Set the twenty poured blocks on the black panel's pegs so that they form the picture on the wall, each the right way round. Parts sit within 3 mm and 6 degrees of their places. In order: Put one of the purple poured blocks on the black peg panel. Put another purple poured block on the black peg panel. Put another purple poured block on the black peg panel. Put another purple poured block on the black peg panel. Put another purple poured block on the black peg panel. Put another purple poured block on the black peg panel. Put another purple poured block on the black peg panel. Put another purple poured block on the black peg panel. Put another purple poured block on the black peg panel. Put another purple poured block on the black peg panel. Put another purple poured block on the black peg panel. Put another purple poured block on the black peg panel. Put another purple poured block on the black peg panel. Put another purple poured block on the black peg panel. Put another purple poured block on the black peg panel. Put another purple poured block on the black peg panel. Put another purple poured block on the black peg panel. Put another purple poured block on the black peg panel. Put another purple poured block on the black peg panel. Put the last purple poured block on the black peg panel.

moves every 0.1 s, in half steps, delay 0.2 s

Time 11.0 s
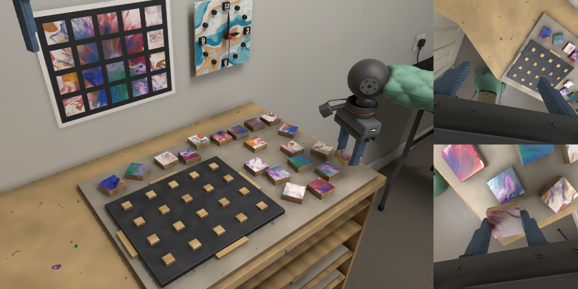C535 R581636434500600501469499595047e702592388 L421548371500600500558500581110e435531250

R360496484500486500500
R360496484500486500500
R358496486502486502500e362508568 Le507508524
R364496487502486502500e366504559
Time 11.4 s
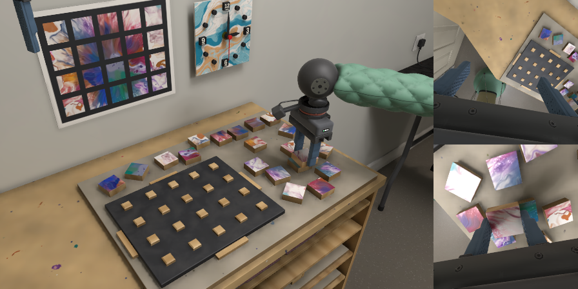C535 R549635432501600500459500591047e672595409 L421548371500600500558500581110e435530250

R362494487502486502500e359504551
R362498487500486500500e356508545
R360498486500486500500e352508538
R360498486500486500500e351508529
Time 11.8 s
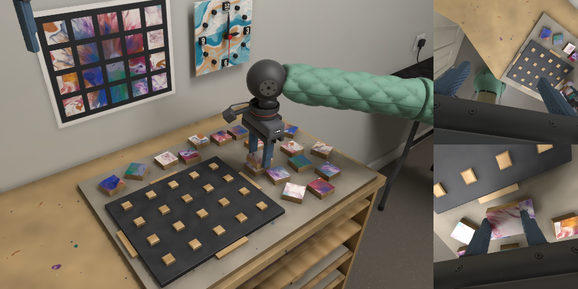C535 R524635430500600500451500587047e653595417 L421548371500600500558500581110e435530250

R370500486502488502500e365506520
R382504487502488502500
R416510491502492502500
R448512494502494500500
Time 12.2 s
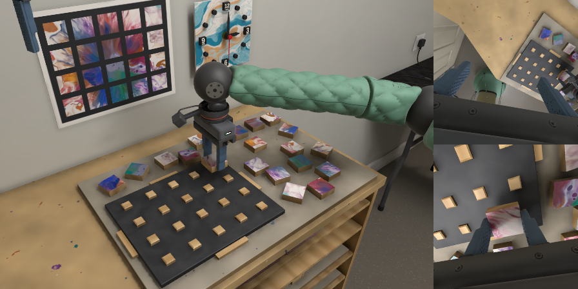C535 R493636428500600500442500582047e619596424 L421548371500600500558500581110e435530250

R478506496
R495500497
hold
hold
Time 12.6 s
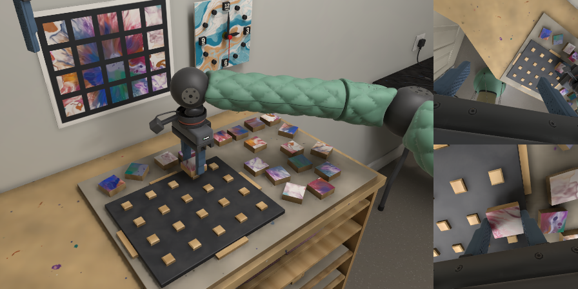C535 R486639427500600501440499580047e612597424 L421548371500600500558500581110e435530249

R498506498498500500500
R499516496
R501522496 L501498496
R503518496
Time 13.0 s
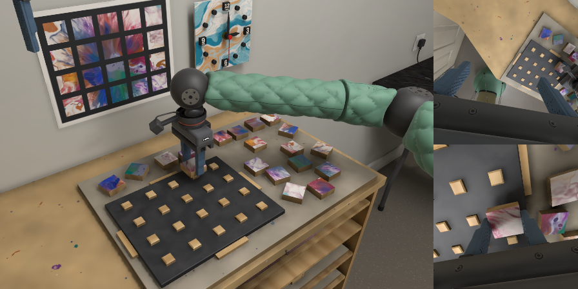C535 R486640427500600500440500580047e612597424 L421548371500600500558500581110e435530249

R502514498
R500508498500500502510
R499504496500500500505
hold
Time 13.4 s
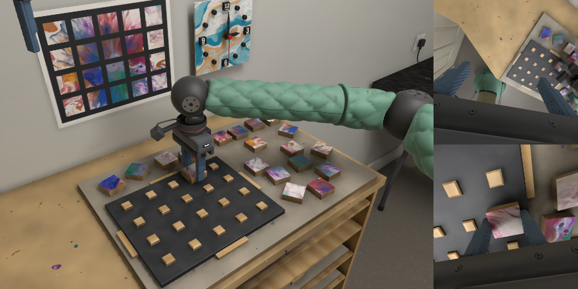C535 R486644427500600500440500580047e612599424 L421548371500600500558500581110e435530249

R500498498500500500500
hold
hold
hold
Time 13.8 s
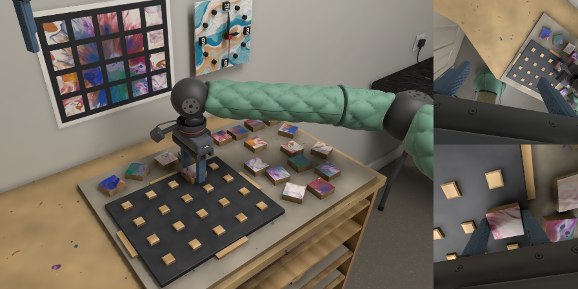C535 R486645428500600500440500580052e613599424 L421548371500600500558500581110e435530249

hold
R499474496
R498454498502500500511
R488446508
R476458520500498498500e459488500
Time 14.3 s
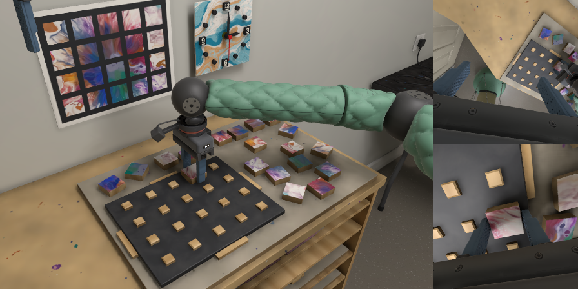C535 R486642427500600500440500580052e612598424 L421548371500600500558500581110e435530249

R451474539500496498500e433490499
R436490554500494500500e421498496
R431504558500494500500e411504494
R438510555502494500500
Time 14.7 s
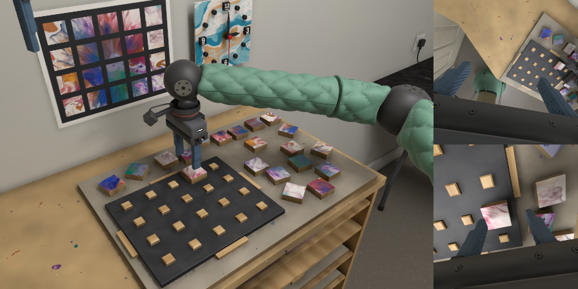C535 R479635434500600500439500579063e602595424 L421548371500600500558500581110e435530249

R451514539502494500500
R471514523
R488508510
R498502502
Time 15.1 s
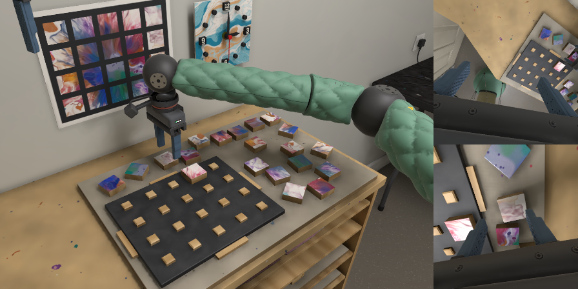C535 R467638444501600500435501576063e592596423 L421548371500600500559500581110e435530249

hold
hold
R500518498
R500538498500498502500
